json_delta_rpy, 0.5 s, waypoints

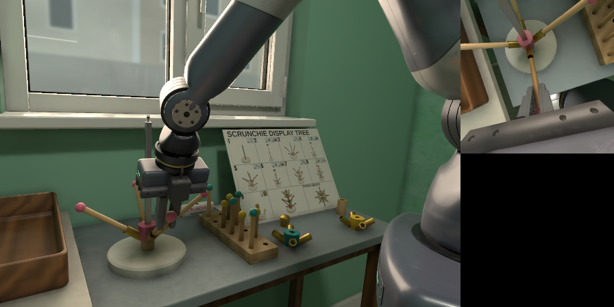R 525 91 136, 29 -17 -94, -54 -84 -1, 11. Camera 178 498 357, 47 -87 -17, -87 -48 5

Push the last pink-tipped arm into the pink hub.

{"arm": {"position": {"x": 8.1, "y": -3.1, "z": -8.9}, "rotation": {"roll": -1.0, "pitch": -0.5, "yaw": 0.0}, "grip": 0.00}}
